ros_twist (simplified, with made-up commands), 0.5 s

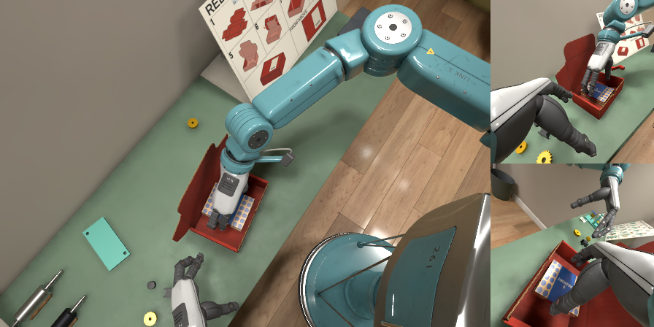R 533 -1 60, 0 0 -100, 7 100 0, 90, tips 15 -6 124, 21 99 126, 4 99 125. L 493 157 112, -22 -45 -87, -91 42 1, 96, tips 15 11 123, 21 -102 125, 4 -101 125. Base. Camera 447 112 770, 13 -29 -95, -91 -42 0

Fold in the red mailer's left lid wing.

right_twist: {linear: {x: 0.000, y: 0.000, z: 0.000}, angular: {x: 0.00, y: 0.00, z: -0.10}}
right_gripper: {position: 0.081}
right_thumb: {thumb_x: 0.000, thumb_y: 0.010, thumb_z: 0.000}
right_index: {index_x: 0.000, index_y: -0.008, index_z: 0.000}
right_middle: {middle_x: 0.000, middle_y: -0.009, middle_z: 0.000}
left_twist: {linear: {x: 0.000, y: 0.000, z: 0.000}, angular: {x: 0.00, y: 0.00, z: 0.00}}
left_gripper: {position: 0.078}
left_thumb: {thumb_x: -0.001, thumb_y: -0.035, thumb_z: 0.005}
left_index: {index_x: -0.001, index_y: 0.028, index_z: 0.004}
left_middle: {middle_x: 0.000, middle_y: 0.025, middle_z: 0.000}
cmd_vel: {linear: {x: 0.000, y: 0.000}, angular: {z: 0.000}}
